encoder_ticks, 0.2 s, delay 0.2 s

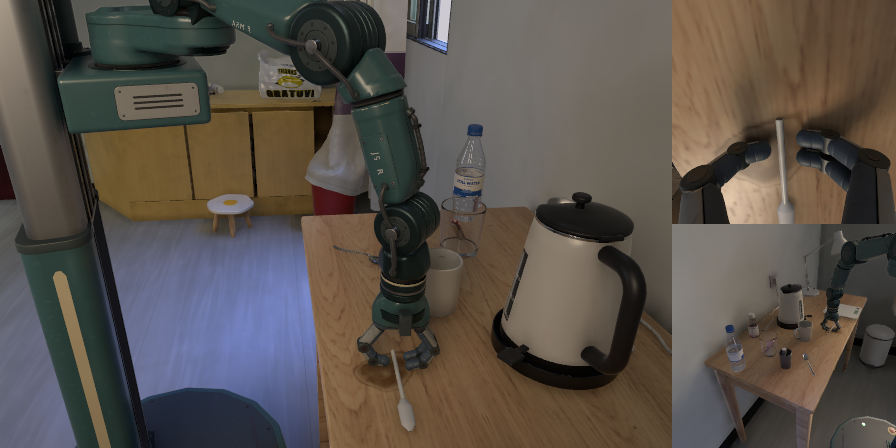R joints 51 2 94 67 -1 19 -35, 350 -381 -1, 0 0 -100, 95 -30 0, 20, tips 0 -18 108, 10 17 109, -10 16 109. Torso joints 823. Camera 76 -887 496, 30 85 -43, 94 -33 0
2633,2068,3119,2810,2040,2263,1649,20,0,-18,108,10,17,109,-10,16,109,823

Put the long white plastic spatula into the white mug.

2633,2068,3125,2802,2041,2265,1649,12,0,-13,108,10,12,109,-10,12,109,823
